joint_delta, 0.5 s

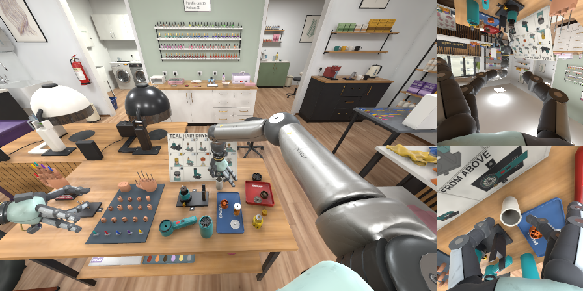R joints 95 24 -125 63 -63 18 -89, 646 -261 88, -1 -1 -100, -75 -66 2, 54, tips 0 -36 144, 23 94 136, 0 35 146, -23 96 135. L joints 81 71 -92 88 -31 55 -38, 584 266 294, 16 -93 -34, 98 17 0, 44, tips 0 31 145, 23 -101 131, 0 -30 147, -23 -101 131. Torso joints 766. Base. Head -24 36. Camera 136 -34 728, 74 -32 -59, -40 -92 0

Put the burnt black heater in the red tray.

R522445592514406480764501t500500501i500508494m500500500r500506495 L500500500499500500500501t500500500i500498498m500500500r500498498 B500500500 E501500
